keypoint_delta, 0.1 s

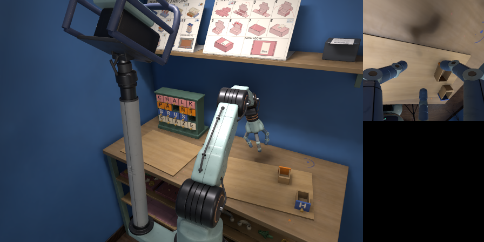R 362 735 1065, 23 96 -18, 74 -29 -60, 72, tips 0 -43 146, 38 22 147, -38 22 147. Base. Camera 871, -3 47 88, 100 6 0

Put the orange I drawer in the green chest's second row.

R553507480506497503444503463t500500500i500500500m500500500 B500500500
